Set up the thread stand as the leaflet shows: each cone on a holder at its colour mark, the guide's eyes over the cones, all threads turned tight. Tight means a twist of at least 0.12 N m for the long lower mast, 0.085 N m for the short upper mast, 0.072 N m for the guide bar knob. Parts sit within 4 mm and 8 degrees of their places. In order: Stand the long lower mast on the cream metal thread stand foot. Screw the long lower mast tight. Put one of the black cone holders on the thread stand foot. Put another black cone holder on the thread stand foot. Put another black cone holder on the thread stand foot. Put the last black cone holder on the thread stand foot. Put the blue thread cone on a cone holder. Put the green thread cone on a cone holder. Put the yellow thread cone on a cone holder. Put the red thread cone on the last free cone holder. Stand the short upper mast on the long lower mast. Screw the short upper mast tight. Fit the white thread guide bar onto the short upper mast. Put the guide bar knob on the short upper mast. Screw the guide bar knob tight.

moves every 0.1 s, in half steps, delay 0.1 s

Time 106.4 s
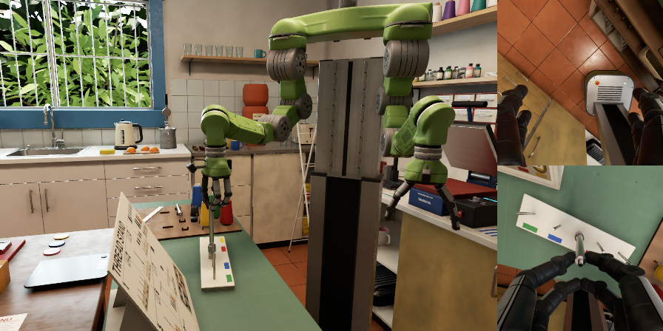C510 R471577495500600501442499581008t518488647i518513647m482506644r482494644e517523556 L604570454500600500411500546126t518574647i518426647m482426647r482574647e616532526

R505502496500546500500i500483493m500493497r500507497
R504500493500568500500
R503500490500590500500i500484493
R500500487500604500500m500494497
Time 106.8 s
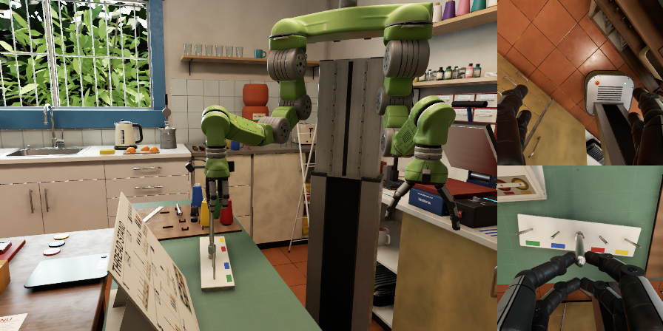C510 R472577493501600501477499597008t518488647i518513647m482506644r482494644e517524555 L604570454500600500411500546126t518574647i518426647m482426647r482574647e616532526

R498500486500610500500t500511496r500507497
R496500487500612500500
R492500489500612500500r500506497
R489500490500612500500
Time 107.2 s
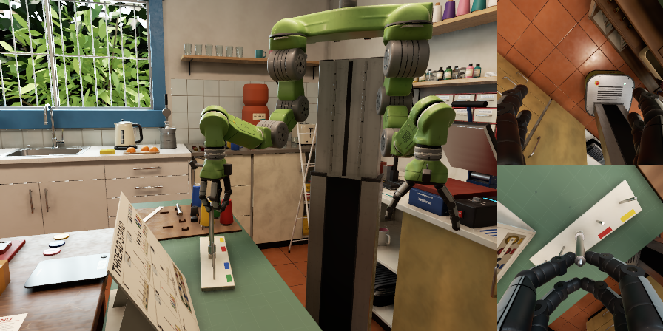C510 R471577490501600500554499584008t518488647i518513647m482506644r482494644e515528552 L604570454500600500411500546126t518574647i518426647m482426647r482574647e616532526

R488500494498612499500
R486500497498612499500
R485500499500612500500
R484500501500612500500
